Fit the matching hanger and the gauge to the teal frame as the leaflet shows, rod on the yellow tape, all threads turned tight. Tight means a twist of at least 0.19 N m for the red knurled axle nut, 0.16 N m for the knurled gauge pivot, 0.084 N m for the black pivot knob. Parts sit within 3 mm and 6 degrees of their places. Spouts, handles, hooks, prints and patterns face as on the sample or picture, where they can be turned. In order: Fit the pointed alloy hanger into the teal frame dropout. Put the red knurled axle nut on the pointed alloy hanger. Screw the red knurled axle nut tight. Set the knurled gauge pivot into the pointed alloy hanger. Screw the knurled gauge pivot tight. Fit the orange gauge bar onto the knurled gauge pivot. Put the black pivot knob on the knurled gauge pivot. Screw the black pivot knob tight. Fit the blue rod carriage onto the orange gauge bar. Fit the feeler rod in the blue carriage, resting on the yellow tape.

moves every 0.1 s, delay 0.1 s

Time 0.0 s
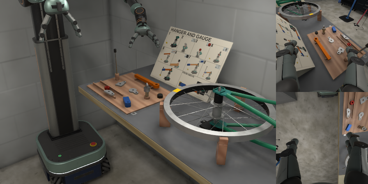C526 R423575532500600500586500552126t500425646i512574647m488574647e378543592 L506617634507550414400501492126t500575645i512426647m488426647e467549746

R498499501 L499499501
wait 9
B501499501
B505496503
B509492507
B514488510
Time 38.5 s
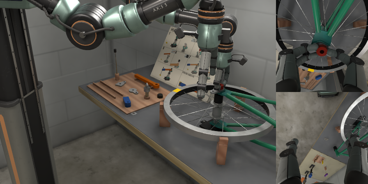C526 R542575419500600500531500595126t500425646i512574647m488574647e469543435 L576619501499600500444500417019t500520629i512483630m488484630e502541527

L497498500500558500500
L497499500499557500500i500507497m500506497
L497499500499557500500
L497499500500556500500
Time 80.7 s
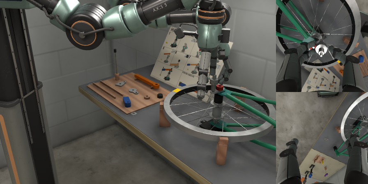C526 R542575419500600500531500595126t500425646i512574647m488574647e469543435 L568609497500600500400500496035t500527645i512474647m488475646e494551526

L499498499500443499500
L499499500500444499500
L499499500500443500500
L499499500500443500500
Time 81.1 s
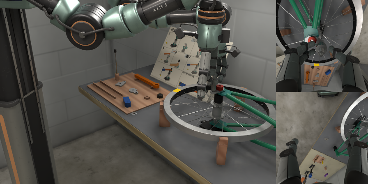C526 R542575419500600500531500595126t500425646i512574647m488574647e469543435 L568609496500600500436500423035t500527645i512474647m488475646e494551526

L499499500500442500500
L499499500500443499500
L500498501500444499500t500498500i500502500m500502500
L500498501499444500500t500495500i500505500m500504500
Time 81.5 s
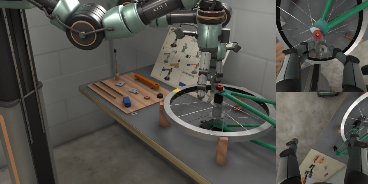C526 R542575419500600500531500595126t500425646i512574647m488574647e469543435 L569609496500600500516500401035t500527645i512474647m488475646e494550526

L500498501499444500500m500504500
L499499501500459500500t500495500i500505500m500504500
Lt500495500i500505500m500504500
Lt500498500i500505500m500504500
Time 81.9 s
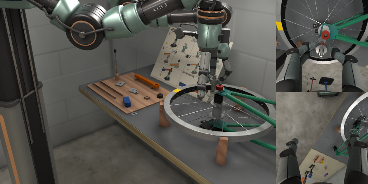C526 R542575419500600500531500595126t500425646i512574647m488574647e469543435 L569609497500600500578500438026t500522645i512479647m488479646e494550526

L498498500500501500500t500501500i500505500m500499500
L498499500500517500500t500495498i500503499m500502499
L498499500500540500500t500490497i500505498m500506498
L498499499500553500500t500489496i500506497m500507498
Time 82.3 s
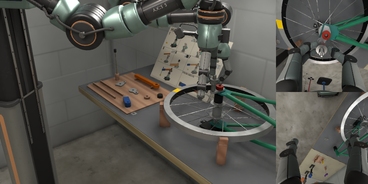C526 R542575419500600500531500595126t500425646i512574647m488574647e469543435 L569609497500600500568500427023t500521646i512481647m488480646e494550526

L498499500500557500500t500491497i500505498m500505499
L497498500500557500500t500490497i500506498m500506499
L497498501500556499500t500489497i500508498m500507498
L497498501500557500500t500487495i500509497m500509497
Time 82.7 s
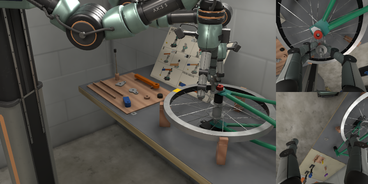C526 R542575419500600500531500595126t500425646i512574647m488574647e469543435 L569609496500600500502500400022t500520645i512481646m488480646e494550526

L497499501500557500500
L497499502500557500500
L498498502500557500500
L498498502500558500500
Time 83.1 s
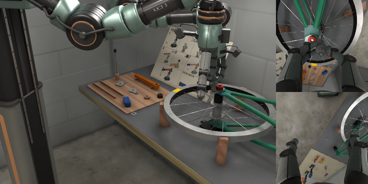C526 R542575419500600500531500595126t500425646i512574647m488574647e469543435 L568609496500600500428500431021t500519645i512481646m488481646e493551526

L498498502500557500500
L498498502500556500500
L499498502500557500500
L499498502500557500500
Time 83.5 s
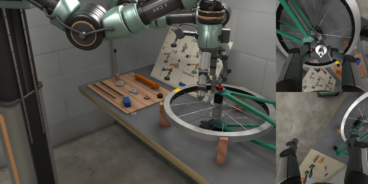C526 R542575419500600500531500595126t500425646i512574647m488574647e469543435 L568609497500600500400500508021t500519645i512481646m488481646e493551526

L499498502500556500500
L500499502500556500500
L500498501500558500500
L500498501500558500500
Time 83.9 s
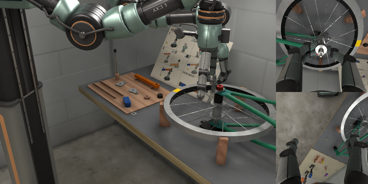C526 R542575419500600500531500595126t500425646i512574647m488574647e469543435 L568609497500600500439500580021t500519645i512481646m488481646e494551526

L500499501500556500500
L500498501500557499500
L500498500500557499500
L500498500501557500500
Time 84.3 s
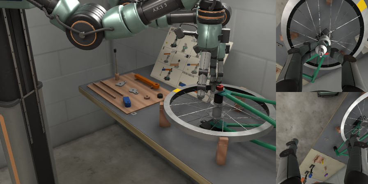C526 R542575419500600500531500595126t500425646i512574647m488574647e469543435 L569609497500600500520500598021t500519645i512481646m488480646e494551527

L499498500501556500500
L499498499500557500500
L499498499500557500500
L499498499500557500500
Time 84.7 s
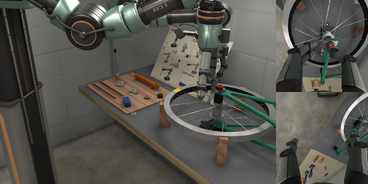C526 R542575419500600500531500595126t500425646i512574647m488574647e469543435 L569609497500600500586500551021t500519645i512481646m488481646e494550526

L498498500500547500500
L498498500500525499500
hold
hold
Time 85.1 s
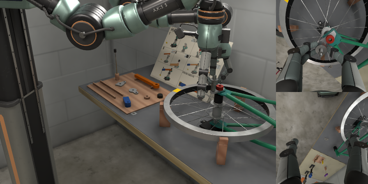C526 R542575419500600500531500595126t500425646i512574647m488574647e469543435 L569609497500600500599500489021t500519645i512481646m488480646e494550526

hold
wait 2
L497498501
L497498501500500500500
hold
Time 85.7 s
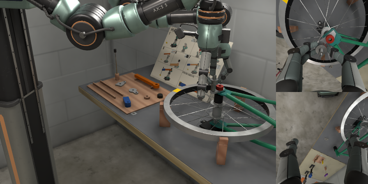C526 R542575419500600500531500595126t500425646i512574647m488574647e469543435 L569609497501600500599499489021t500519645i512482646m488481646e494550526

hold
Lt500493498i500505499m500505499
L497498501500499500500t500499500i500501500m500501500
Lt500501500i500499500m500499500
L498498501500495500500t500502500i500497500m500497500
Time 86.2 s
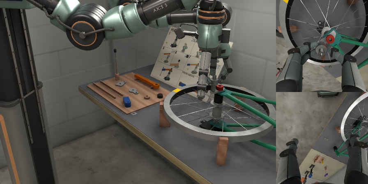C526 R542575419500600500531500595126t500425646i512574647m488574647e469543435 L569609497500600500599500490023t500521646i512481647m488480646e494550526

L498498501500476500500t500503500i500496500m500496500
L498498501500456500500t500504499i500495500m500495500
L498499501500446500500t500504499i500496500m500497500
L499499501500443500500i500497500m500498500
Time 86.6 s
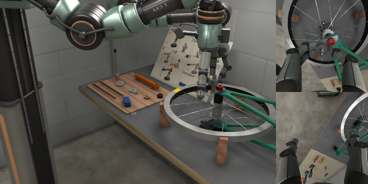C526 R542575419500600500531500595126t500425646i512574647m488574647e469543435 L569609497500600500594500534031t500525645i512477647m488476646e494550526

L498499501500444500500t500501500
L498499501500443499500
L498499501500442499500
L498499500500444500500
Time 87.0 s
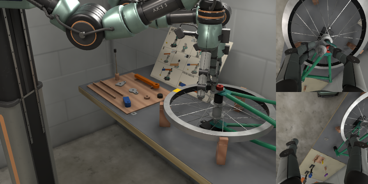C526 R542575419500600500531500595126t500425646i512574647m488574647e469543435 L569609497500600500537499593034t500526645i512475647m488475646e494551526

L497498500499444500500
L497498500499442500500
L498499501500443500500
L498499500500444500500
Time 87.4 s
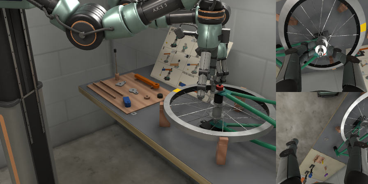C526 R542575419500600500531500595126t500425646i512574647m488574647e469543435 L568609497500600500447500585034t500526645i512475647m488475646e493551526

L498499500500443500500
L498499500500443500500
L498499500500442500500
L498498499500444499500
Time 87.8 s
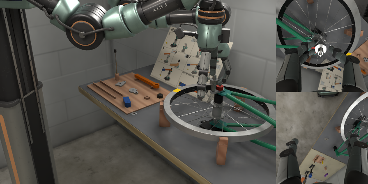C526 R542575419500600500531500595126t500425646i512574647m488574647e469543435 L568609497500600500404500527034t500526645i512475647m488475646e493551526

L498498499500443499500
L499499499500444500500
L499499500500444500500
L499499500500442499500
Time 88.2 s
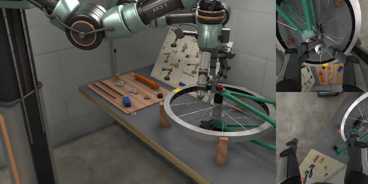C526 R542575419500600500531500595126t500425646i512574647m488574647e469543435 L568609497500600500416500446034t500526645i512475647m488475646e493551526

L499499500500444499500
L499499500499443500500
L500498500499444500500
L500499500500444500500
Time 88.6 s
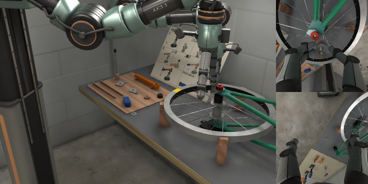C526 R542575419500600500531500595126t500425646i512574647m488574647e469543435 L568609497500600500485500401034t500526645i512475647m488475646e493551526

L499499500500444500500t500498500i500503500m500502500
L499498501500443499500t500496500i500505500m500505500
L499498501500443499500t500496500i500505500
L499499501500459500500t500496500i500505500m500505500
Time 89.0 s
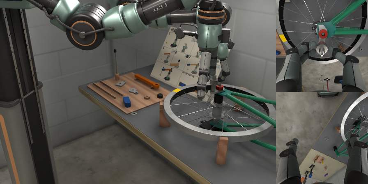C526 R542575419500600500531500595126t500425646i512574647m488574647e469543435 L569609497500600500563500422029t500524645i512478647m488478646e494551526

Lt500496500i500505500m500505500
Lt500501500i500505500m500505500
L499499501500501500500i500501500m500505500
L498499501500517500500t500496499i500503499m500502499
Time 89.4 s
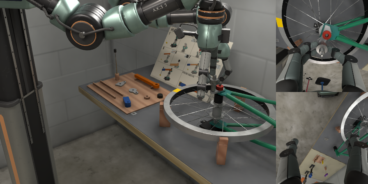C526 R542575419500600500531500595126t500425646i512574647m488574647e469543435 L569609497500600500580500440024t500523646i512482647m488482647e494550526

L499499500500540500500t500490497i500506498m500504498
L499499499500553500500t500488497i500507498m500504498
L498498500500557500500i500507498m500505498
L497498500500557500500t500489497i500509497m500507498
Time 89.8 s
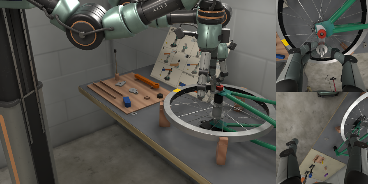C526 R542575419500600500531500595126t500425646i512574647m488574647e469543435 L569609496500600500534500406022t500521645i512482647m488482646e494550526

L497499500500558500500t500488496i500510496m500509497
L497499501500556500500i500511496
L497498501500557500500
L497498501500556500500
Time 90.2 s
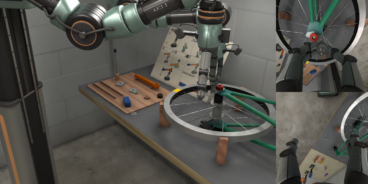C526 R542575419500600500531500595126t500425646i512574647m488574647e469543435 L568609497500600500452500413021t500520645i512482647m488483646e494551526

L497499501500556500500
L497498501500557500500
L497498501500558500500
L497499501500558500500
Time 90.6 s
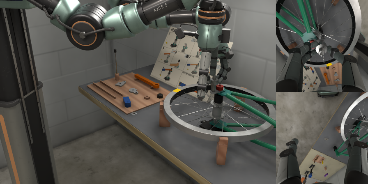C526 R542575419500600500531500595126t500425646i512574647m488574647e469543435 L568609497501600500401501487021t500520645i512482647m488482646e493551526

L497499502500558500500
L497498502501557500500
L497498502501557500500
L498499502501557501500
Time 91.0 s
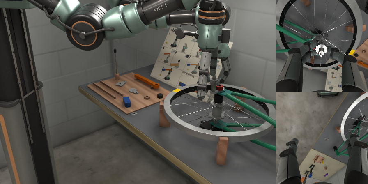C526 R542575419500600500531500595126t500425646i512574647m488574647e469543435 L568609497501600500418501557021t500520645i512481647m488482646e493551526

L498499502500558501500
L498498502500557500500
L498499502500557500500
L498499501501556500500
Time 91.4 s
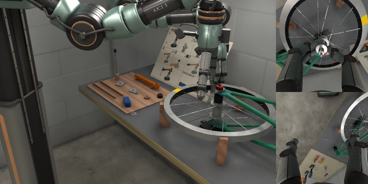C526 R542575419500600500531500595126t500425646i512574647m488574647e468543435 L569609497500600500490500599021t500520645i512481647m488482646e493551527

L498498501501556500500
L498498501501557500500
L498499501500557500500
L498499501500557500500
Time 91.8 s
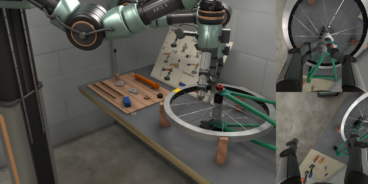C526 R542575419500600500531500595126t500425646i512574647m488574647e468543435 L569609497500600500574500567021t500520645i512482647m488482646e494551526

L498498501500557500500
L498498501501556500500
L498499501501546500500
L498498501500524500500
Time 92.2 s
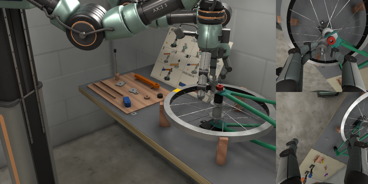C526 R542575419500600500531500595126t500425646i512574647m488574647e469543435 L569609497500600500600500502021t500520645i512482647m488483646e494550526

hold
L499499502500501500500
hold
hold
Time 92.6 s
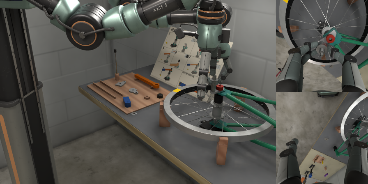C526 R542575419500600500531500595126t500425646i512574647m488574647e469543435 L569609497500600500599500488021t500521645i512482647m488483646e494550526

Lt500493498i500506498m500505499
L499498502500499500500t500499500i500501500m500501500
L498498502500498500500t500501500i500499500m500499500
L499499502500494499500t500502500i500497500m500497500
L499499502500476499500t500503500i500496500m500496500
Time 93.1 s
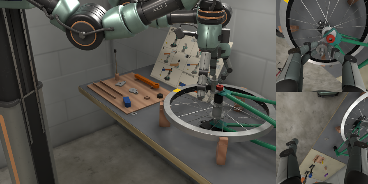C526 R542575419500600500531500595126t500425646i512574647m488574647e469543435 L569609497500600500599500490023t500522646i512481647m488482647e494550526

L498499502500456500500t500505500i500493500m500494500
L498499501500444500500i500495500m500494500
L499499501500443500500t500502500m500496500
L498498500500442500500
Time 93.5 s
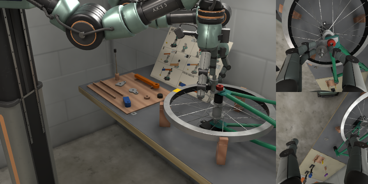C526 R542575419500600500531500595126t500425646i512574647m488574647e469543435 L569609497500600500590500543034t500527646i512476647m488476647e494551526

L498498500500444500500
L498499500500444500500
L498499501500444499500
L497499501500442499500
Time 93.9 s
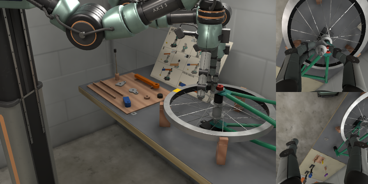C526 R542575419500600500531500595126t500425646i512574647m488574647e469543435 L569609497500600500528500596035t500527646i512475647m488474647e494550526

L497499500499442500500
L498498500499443500500
L498498500500443500500
L498499500500444500500
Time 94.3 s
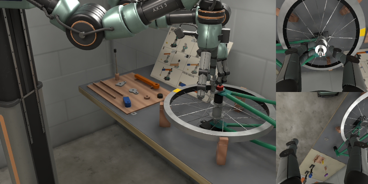C526 R542575419500600500531500595126t500425646i512574647m488574647e469543435 L568609497500600500446500584035t500527646i512475647m488474647e493551526

L498499500500442500500
L498499500500444500500
L498499499500443499500
L498499499500443499500
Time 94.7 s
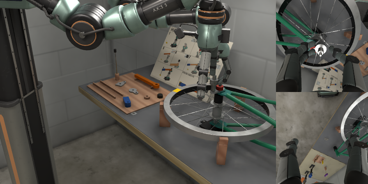C526 R542575419500600500531500595126t500425646i512574647m488574647e469543435 L568609497500600500402500517035t500527646i512475647m488474647e493551526

L498499500500443500500
L499498500500443500500
L500498500500442500500
L499499499500443499500
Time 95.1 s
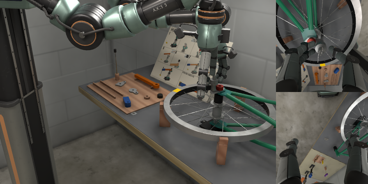C526 R542575419500600500531500595126t500425646i512574647m488574647e469543435 L568609497500600500421500438035t500527646i512475647m488474647e493551526

L499499500500443499500
L499499500499444500500
L500498501499444500500
L500499501500443500500t500497500i500503500m500503500
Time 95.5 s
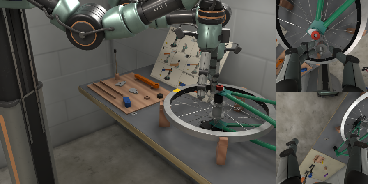C526 R542575419500600500531500595126t500425646i512574647m488574647e469543435 L568609496500600500494500400035t500527646i512475647m488474647e494551526

L499499500500443500500t500494500i500506500m500505500
L499499500500444499500m500505500
L499498500500461499500t500494500i500506500m500505500
L499498501500482500500t500499500i500506500m500505500
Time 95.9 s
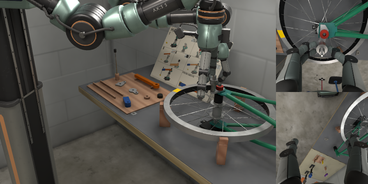C526 R542575419500600500531500595126t500425646i512574647m488574647e469543435 L569609497500600500570500429027t500523646i512479647m488478647e494550526

Li500501500m500505500
L498499501500502500500m500502500
L498499500500518500500t500493498i500504498m500502499
L498499500500540500500t500488496i500508497m500505498
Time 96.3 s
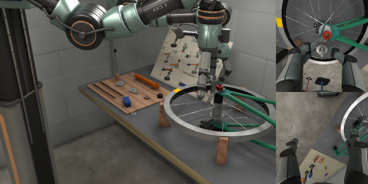C526 R542575419500600500531500595126t500425646i512574647m488574647e469543435 L569609497500600500580500440025t500523646i512481647m488482647e494550526

L498499500500553500500t500487496i500508497m500506498
L498499500500557500500m500506498
L497498500500556500500t500487495i500510497m500508497
L497498501500557500500t500486495i500511497m500509497
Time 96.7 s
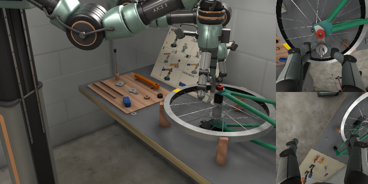C526 R542575419500600500531500595126t500425646i512574647m488574647e469543435 L569609496500600500523500403022t500520646i512482647m488482647e494550526

L497499501500558500500
L497498501500557500500
L497498501500558500500
L497499501500557500500i500511496
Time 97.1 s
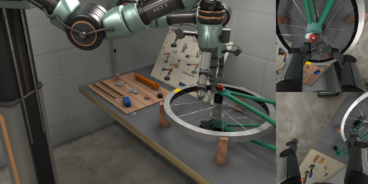C526 R542575419500600500531500595126t500425646i512574647m488574647e469543435 L568609497500600500443500418021t500520646i512482647m488482647e494551526

L497498502500556500500
L497498502500556500500
L497499502500557500500
L497499502500556500500
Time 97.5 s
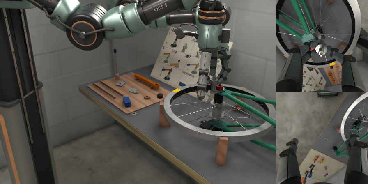C526 R542575419500600500531500595126t500425646i512574647m488574647e469543435 L568609497500600500401500488021t500520646i512481647m488482647e493551526

L498498502501557500500
L498498502501558500500
L498499502500557500500i500513496m500511496
L498499502500557501500
